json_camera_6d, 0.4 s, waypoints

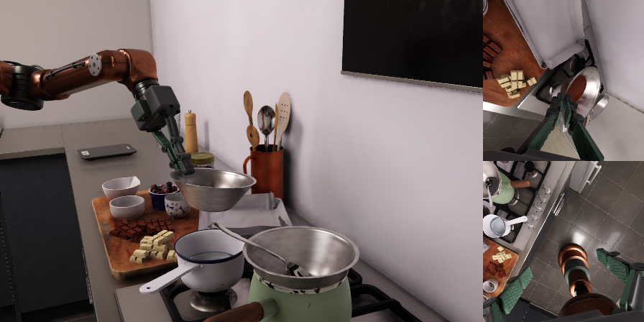R -359 -61 529, 2 96 27, -39 26 -89, 138. L -121 15 989, 44 85 -27, 63 -51 -59, 5. Camera 1388, -2 -96 -27
{"right": {"position": [-0.359, -0.061, 0.529], "rotation": [0.921, 0.086, -0.379, -0.388, 0.255, -0.885], "gripper": 0.138}, "left": {"position": [-0.121, 0.015, 0.989], "rotation": [0.641, -0.093, 0.762, 0.626, -0.511, -0.589], "gripper": 0.005}}

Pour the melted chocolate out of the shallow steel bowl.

{"right": {"position": [-0.359, -0.060, 0.528], "rotation": [0.921, 0.085, -0.379, -0.388, 0.255, -0.886], "gripper": 0.138}, "left": {"position": [-0.129, 0.012, 1.057], "rotation": [0.449, 0.058, 0.892, 0.799, -0.473, -0.372], "gripper": 0.000}}
